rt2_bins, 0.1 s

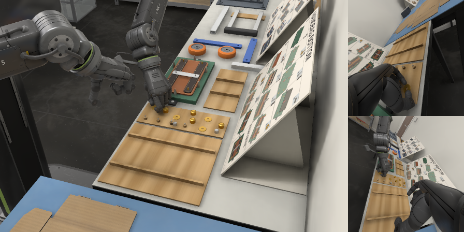R 457 -206 205, 0 1 -100, 57 82 1, 39, tips 13 4 97, 13 74 98, 5 37 63, -8 34 55, -18 33 50. L 441 40 3, 0 0 -100, -71 71 0, 8, tips 14 -24 91, 15 -53 92, 6 -37 62, -8 -34 56, -18 -33 50. Base. Camera 794 -787 663, -27 75 -61, 95 32 -2

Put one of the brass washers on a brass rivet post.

0 128 128 128 128 128 128 131 128 128 128 128 128 128 128 128 128 128 128 128 128 128 128 128 128 128 128 128 128 240 129 126 127 129 130 127 128 127 127 128 128 127 128 128 127 128 128 128
